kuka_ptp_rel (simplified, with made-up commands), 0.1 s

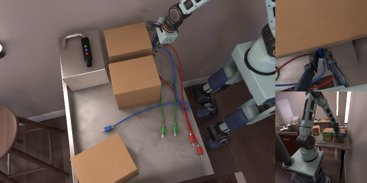R joints 14 22 -19 128 36 12 -64, 438 -239 923, 31 -18 -93, -2 -98 18, 19. Torso joints 370. Base. Camera 638 401 1853, -7 -42 -90, -97 25 -4

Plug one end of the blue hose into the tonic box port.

PTP_REL {A1 -0.54, A2 -0.08, A3 -0.61, A4 -0.02, A5 -0.47, A6 0.37, A7 0.30}
GRIP(34.7)
